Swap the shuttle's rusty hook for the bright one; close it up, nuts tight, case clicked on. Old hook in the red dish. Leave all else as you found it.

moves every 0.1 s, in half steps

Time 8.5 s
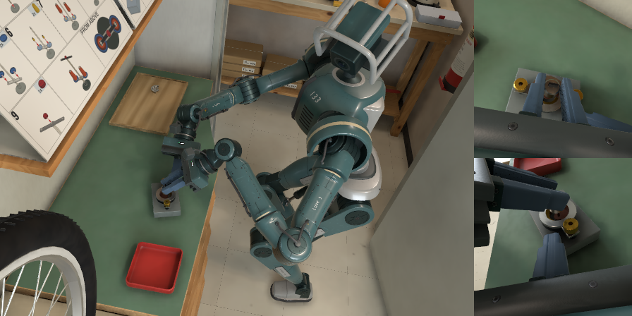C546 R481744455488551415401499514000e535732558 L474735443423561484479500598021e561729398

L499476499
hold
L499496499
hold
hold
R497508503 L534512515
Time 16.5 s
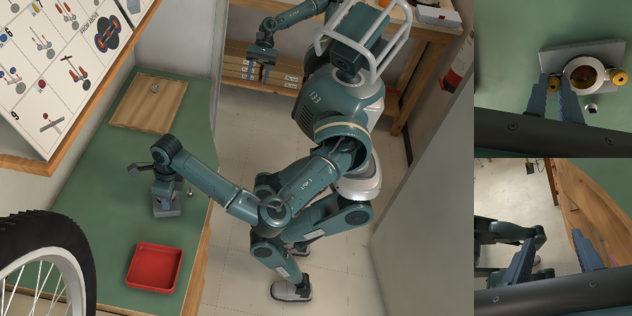C546 R545731571485557419402500519050e617683651 L479742434500600500505500600016e544709405

L500500500499388501500
L499498499499388501500e501496499
L499498499499388501500
L499498499497388500500
L499498499497386500500
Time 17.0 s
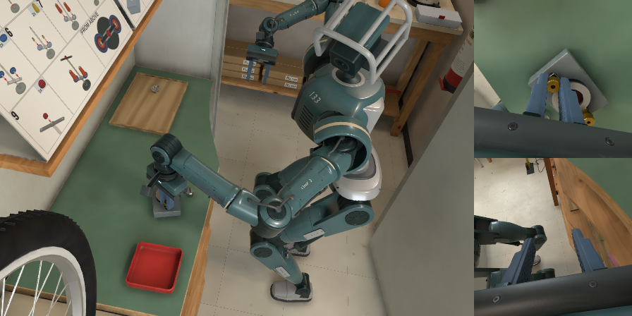C546 R545731571485557419402500519050e617683651 L479742434500600501425500566016e544709405

L499498499499386501500
L499498499499386501500
L500498500499388501500
L500498500499388501500
L501498499499396501500
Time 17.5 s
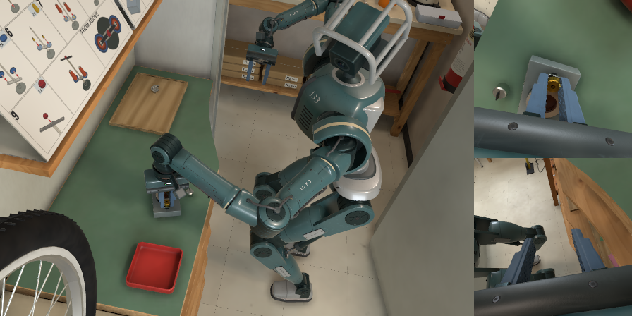C546 R544731571485557419402500519050e617683651 L478742434500600500407500462016e544710405

L501498499500432500500
L501498499500472500500
hold
hold
L501498499499502499510
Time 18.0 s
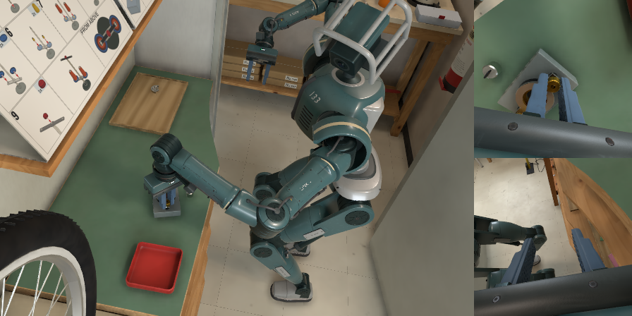C546 R544731571485557419402500519050e617683651 L478742434500600500423500436016e544710405

L501498499499502499508
L500500500
hold
L499500501501508501500
L500500500500544500500
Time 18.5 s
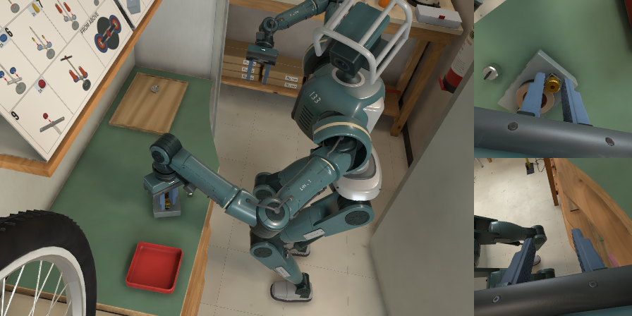C546 R545731571485557419402500519050e617683651 L478742434500600500422500438024e543710405

L500500500500582500500
L500500500500604500500
L501500501501610499500
L500500500501612499500
L500500500500612500500
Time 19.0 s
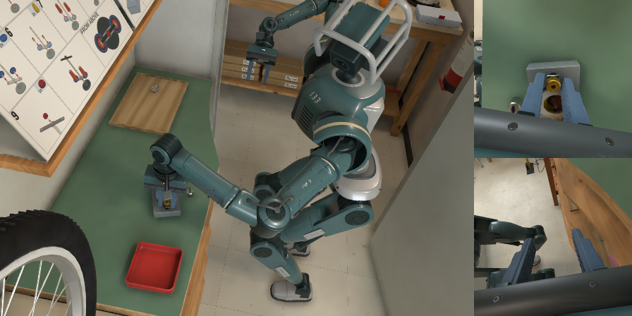C546 R545731571485557419402500519050e617683651 L478742434500600500402500519024e544710405

L500500500500610500500
L500500500500610500500e503492497
L500500500501610499500
L500500500500610500500
L500500500500612500500
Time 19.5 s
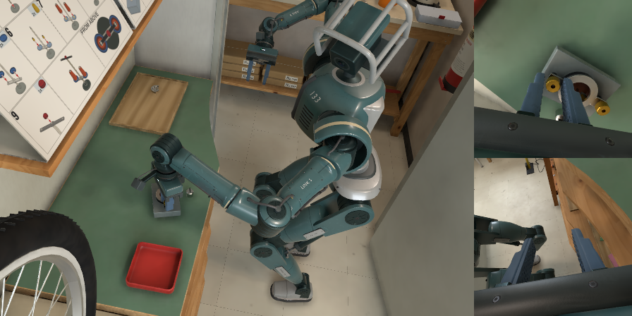C546 R545731571485557419402500519050e617683651 L478742434500600500461500592024e544708405

L500500500500610500500
L500500500501610499500
L500500500501610499500
L500500500500608500500
L500500500500610500500
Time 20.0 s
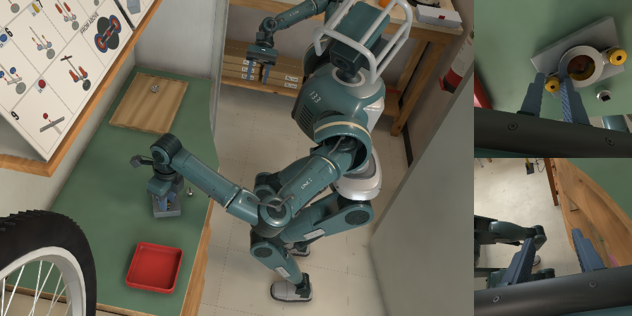C546 R545731571485557419402500519050e617683651 L478742434500600500555500583024e544708405

L500500500500610500500
L500500500501610499500
L500500500501610499500
L500500500499610499500
L500500500500610500500
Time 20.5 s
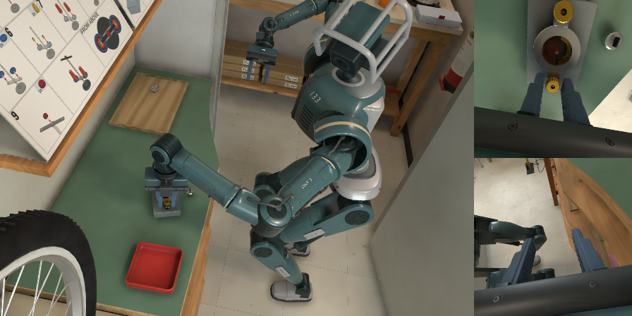C546 R545731571485557419402500519050e617683651 L478742434500600500600500501024e544708405

L500500500500610500500
L500500497501610499500
L500500500500610500500
L500500500500610500500
L500500500500610500500
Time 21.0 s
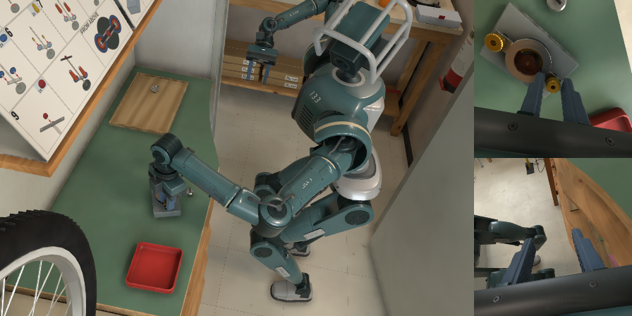C546 R545731571485557419402500519050e617683651 L478742434500600500564500423024e544707404

L500500500500612497500
L500500500500604497500
L500500500500568500500
hold
L500500500500504500500
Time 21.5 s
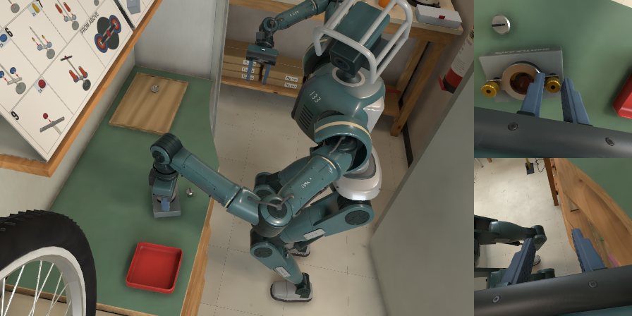C546 R545731571485557419402500519050e617683651 L479742434500600500491500400024e544707404

L500500500500500500476
hold
hold
hold
L500500500500492500500
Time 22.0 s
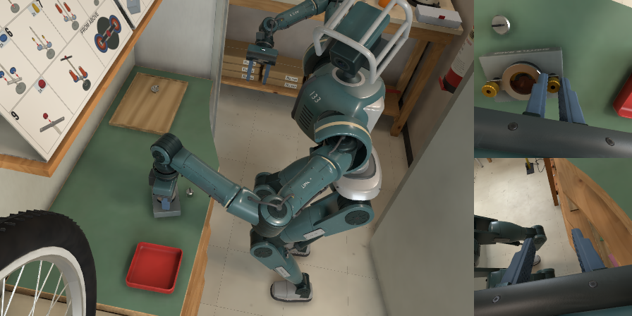C546 R545731571485557419402500519050e617683651 L479742434500600500490500400016e544707404

L500500500500456500500
L500500500500416500500e501496499
L500500500500394500500
L500500500499390501500
L500500500499390501500
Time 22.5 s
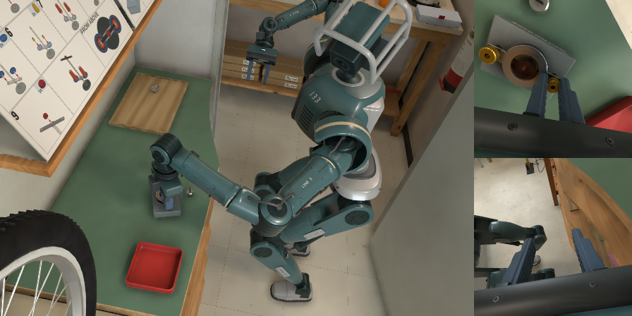C546 R545731571485557419402500519050e617683651 L479742434500600500555500417016e544707405

L500500500499390501500
L500500500499390501500
L500500500499390501500
L500500500499390501500
L500500500499390501500
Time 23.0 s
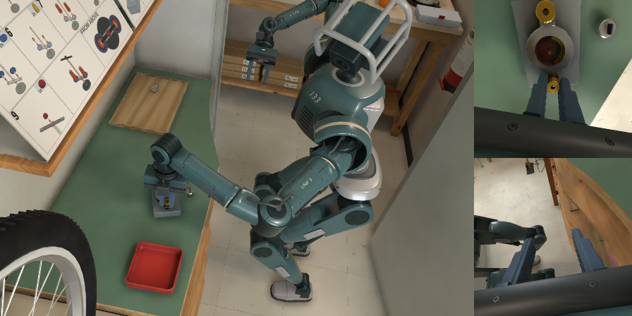C546 R544731571485557419402500519050e617683651 L478742434500600500600500500016e544708405

L500500500499390501500
L500500500499390501500e503494497
L500500500499390501500
L501500499499390501500
L501500499499390501500
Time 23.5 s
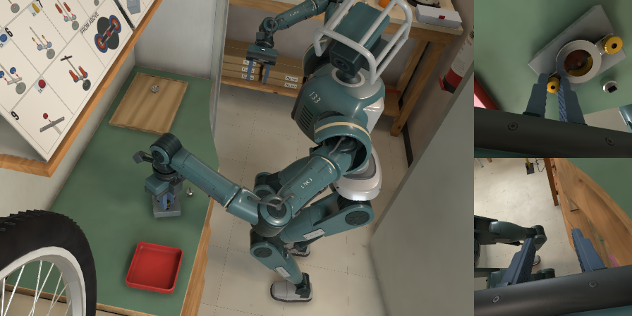C546 R545731571485557419402500519050e617683651 L478742434500600500556500583016e544707405

L501500499499390501500
L500500500499388501500
L500500500499388501500
L500500500499392501500
L501500501499392501500
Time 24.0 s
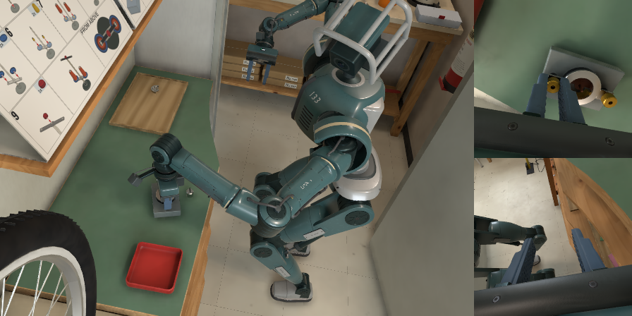C546 R545731571485557419402500519050e617683651 L478742434500600500471500596016e544708405

L501500501499390501500
L501500501499388501500
L501500501500388500500
L501500501500390500500
L501500501500392500500
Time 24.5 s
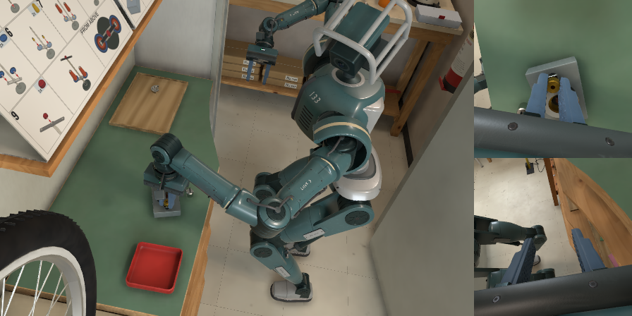C546 R544731571485557419402500519050e617683651 L478742434500600500402500520016e544709405

L501500501500390500500
L500500500500390500500e501496499
L500500500499396501500
L500500500499432501500
hold
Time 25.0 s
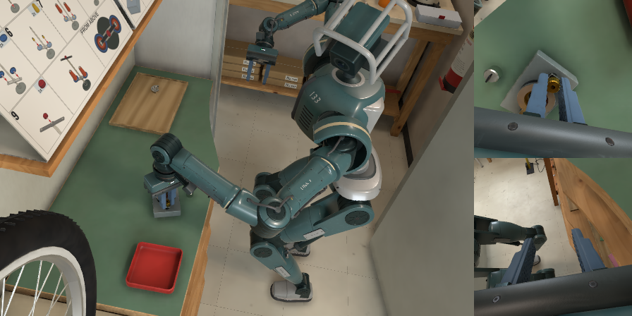C546 R545731571485557419402500519050e617683651 L478742434500600500420500441016e544709405

L500500500500496500500
hold
L500500500500500500510
L500500500500500500508
hold
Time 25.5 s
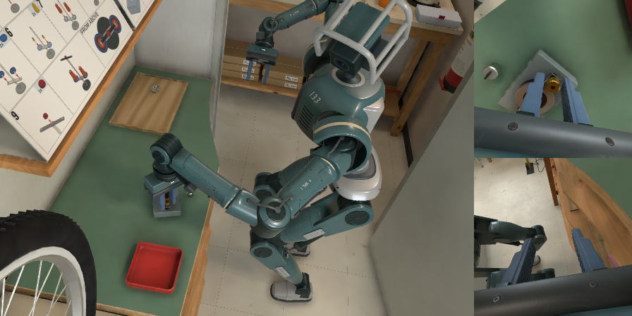C546 R545731571485557419402500519050e617683651 L479742434500600500423500436024e544709405

hold
L500500500500508500500
L499500501500544500500
L499500501500584500500
L500500500500606500500
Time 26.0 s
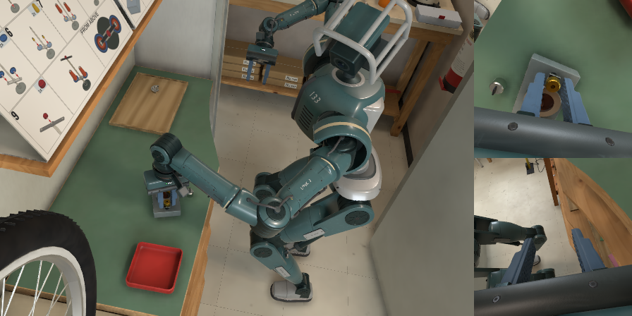C546 R545731571485557419402500519050e617683651 L478742434500600500404500471024e544709405

L500500500500608500500
L500498500501610499500
L500498500501610499500
L500500500500610500500
L500500500500610500500
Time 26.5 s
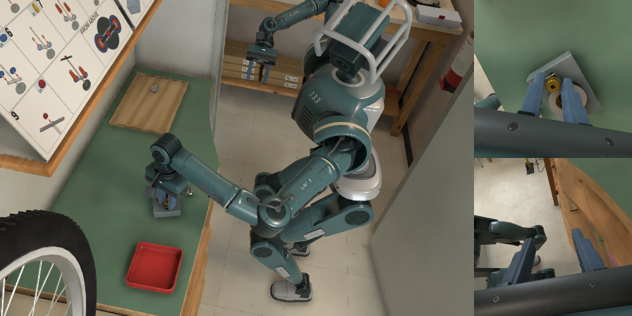C546 R545731571485557419402500519050e617683651 L478741434500600500417500555024e544709405

L500500500500610500500
L500500500501610499500
L500500500500610500500
L500500500500610500500
L500500500500610500500
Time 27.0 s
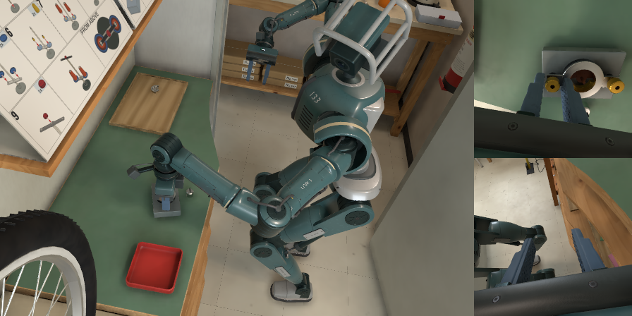C546 R545731571485557419402500519050e617683651 L478741434500600500510500600024e544708405

L500500500501610499500
L499500499501610499500
L500500500500610500500
L500500500500610500500
L500500500500612500500
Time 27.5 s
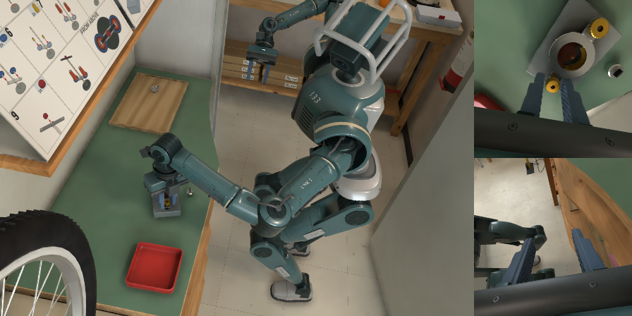C546 R545731571485557419402500519050e617683651 L478741434500600500588500548024e544708405

L500500500500610500500
L500500500500610500500
L500500500500610497500
L500500500500610497500
L500500500500610500500
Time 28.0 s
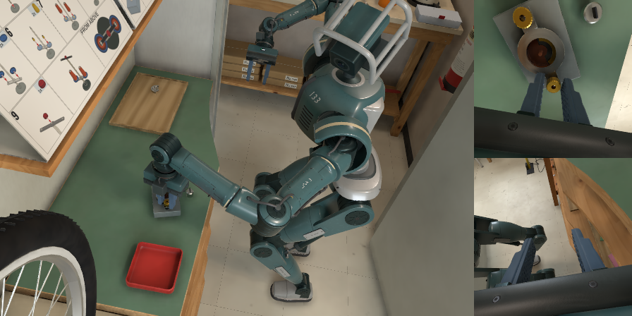C546 R545731571485557419402500519050e617683651 L478741434500600500588500453024e544708405

L500500500500610500500e503494497
L500500500501610499500
L500500500501610499500
L500502500501610499500
L500500500500602500500
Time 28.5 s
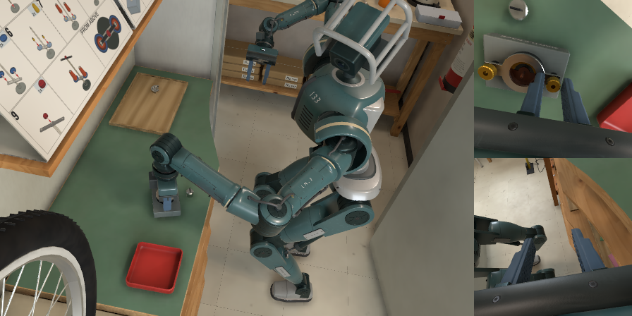C546 R545731571485557419402500519050e617683651 L478742434500600500510500401024e544707405

L500500500500568500500
hold
hold
L500500500500500500476
hold
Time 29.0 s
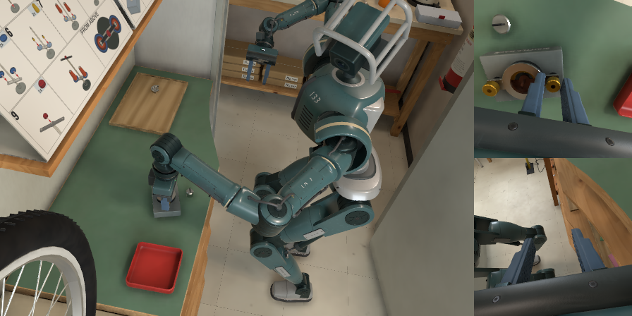C546 R545731571485557419402500519050e617683651 L478742434500600500490500401018e544707405

hold
hold
L500500500500492500500
L500500500500456500500
L500500500500416500500
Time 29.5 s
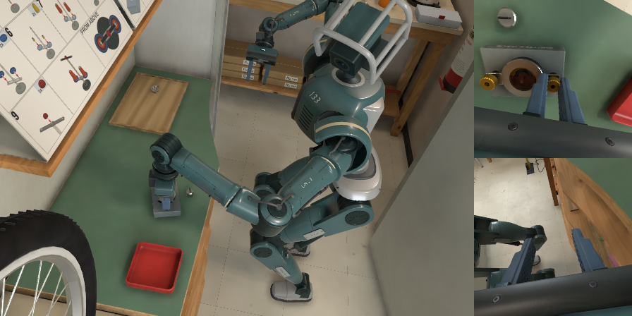C546 R545731571485557419402500519050e617683651 L478741434500600500502500400016e544707405

L500500500500394500500
L500500500499390501500
L500500500499390501500e501498499
L500500500499390501500
L500500500499388501500
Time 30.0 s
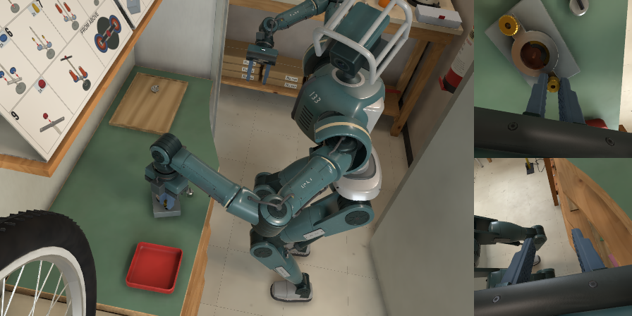C546 R545731571485557419402500519050e617683651 L478741434500600500588500453016e544707405

L500500500499390501500
L500500500499392501500
L500500500499390501500
L499500501499390501500
L499500501499388501500
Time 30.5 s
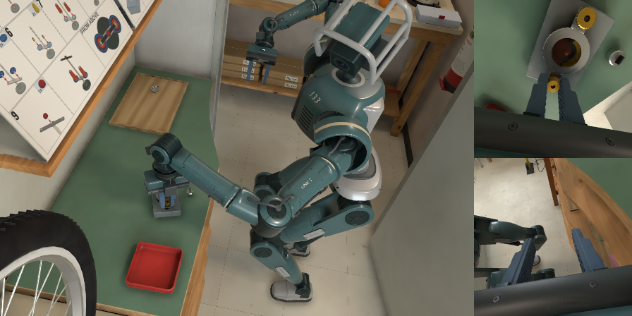C546 R545731571485557419402500519050e617683651 L478741434500600500593500538016e544708405

L499500501499388501500e501494499
L499500501499390501500
L499500501499390501500
L499500501499390501500
L499500501499390501500
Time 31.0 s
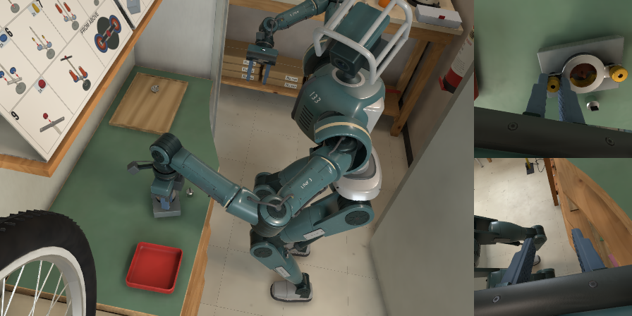C546 R545731571485557419402500519050e617683651 L479741434501600500520500598016e544707405

L499500501499390501500
L499500501499390501500
L499500499499390501500
L499500499499390501500
L499500499499390501500
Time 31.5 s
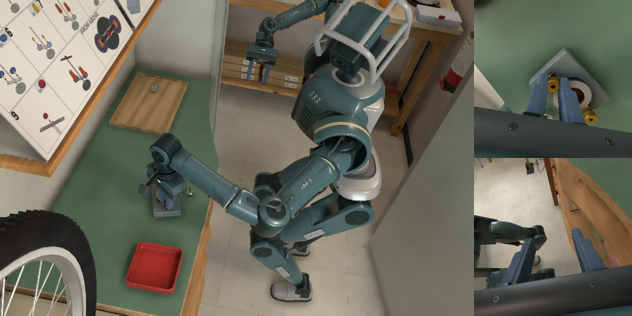C546 R545731571485557419402500519050e617683651 L478741434500600501423500564016e544709405

L499500499497390500500
L499500499497388500500
L500500500497390500500
L500500500497390500500
L500500500497390500500
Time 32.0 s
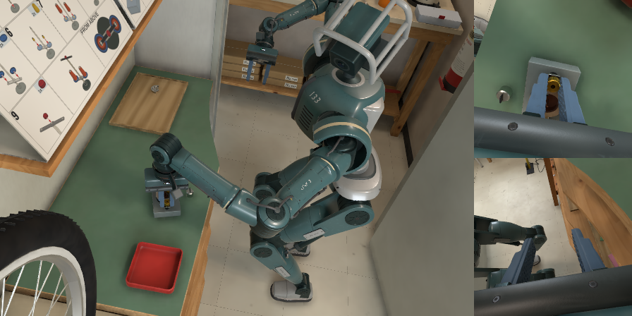C546 R545731571485557419402500519050e617683651 L478741434500600500404500471016e543710405

L500500500499398501500e501498499
L500500500499434501500
L500500500500472500500
hold
hold
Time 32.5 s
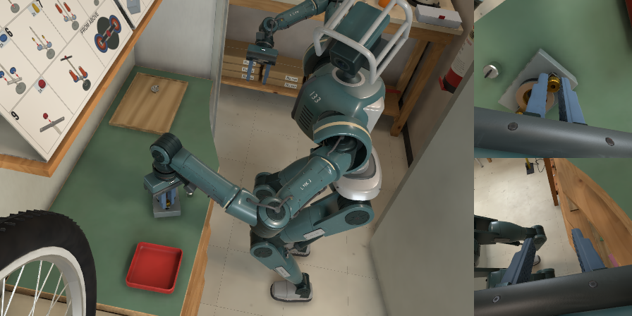C546 R545731571485557419402500519050e617683651 L478741434500600500423500436016e544709405

L500500500500502500510
L500500500500502500508
hold
hold
L500500500500506500500
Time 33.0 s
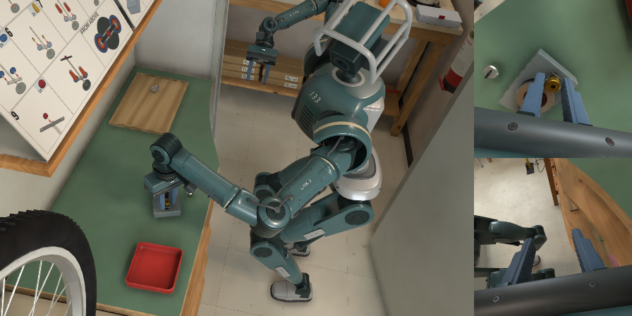C546 R545731571485557419402500519050e617683651 L478741434500600500423500436024e544709405

L500500500500542500500
L500500500500584500500
L500500500500606500500
L500500500500610500500
L500500500500610500500
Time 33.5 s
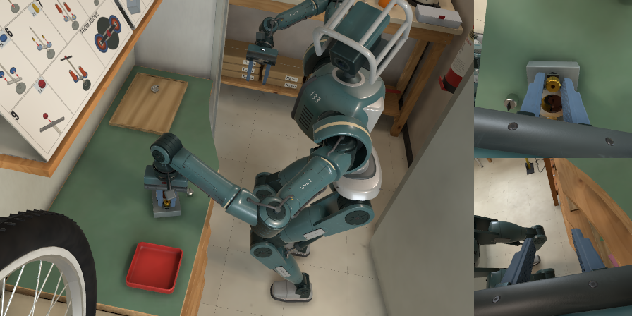C546 R545731571485557419402500519050e617683651 L478741434500600500400500509024e544709405

L500500500501608499500
L500500500500610497500
L500500500500610500500
L499500501500612500500
L500500500500610500500
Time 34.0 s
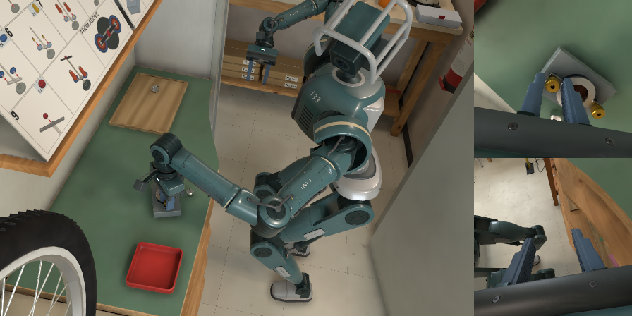C546 R545731571485557419402500519050e617683651 L478741434500600500452500588024e544709405

L500500500501612499500
L500500500501610499500
L500500500500608500500
L500500500500608500500
L500500500500612500500
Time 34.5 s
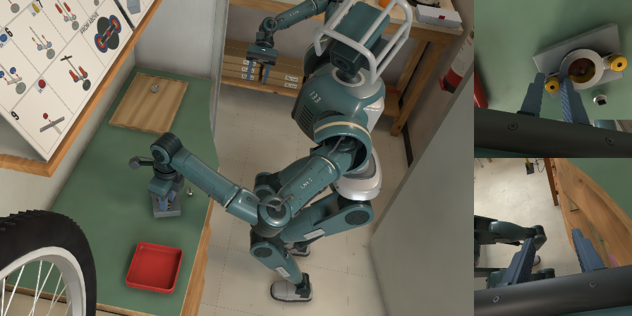C546 R545731571485557419402500519050e617683651 L478741434500600500538500593024e544708405

L500500500501610499500
L500500500501610499500
L500500500501610499500
L500500500500610500500
L500500500500610500500
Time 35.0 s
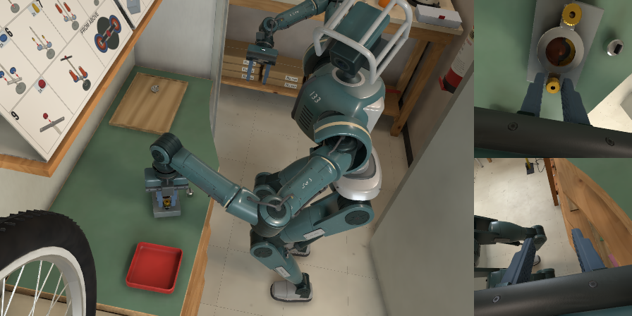C546 R545731571485557419402500519050e617683651 L478741434500600500599500510024e544708405

L500500500500610500500
L500500500501610499500
L500500500501610499500
L500500500500610500500
L500500500500610500500e503492497
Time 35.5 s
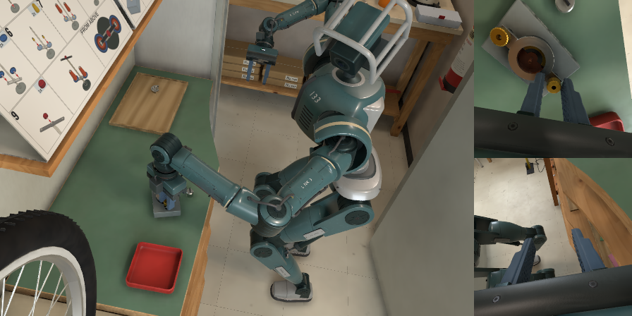C546 R545731571485557419402500519050e617683651 L478741434500600500564500423024e544707405

L501500499499610499500
L499498499500610500500
L500500500501604499500
L500500500501566499500
hold
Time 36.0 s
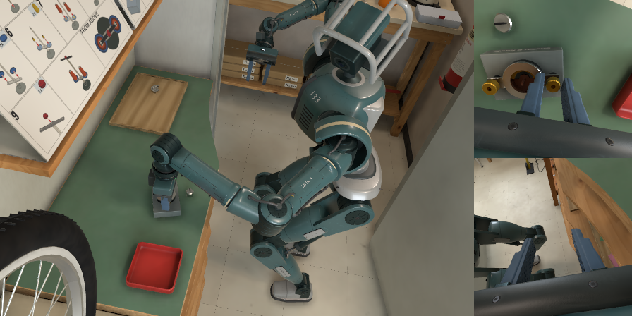C546 R545731571485557419402500519050e617683651 L478741434500600500491500400024e544706405

hold
L500500500499500501476
hold
L500500500500500500500
hold
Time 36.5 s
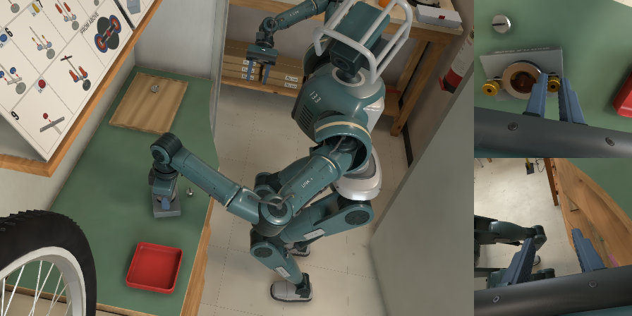C546 R545731571485557419402500519050e617683651 L478741434500600500490500400016e544706405

L500500500500492500500
L500500500500456500500
L500500500500418500500
L500500500500396500500
L500500500500392500500
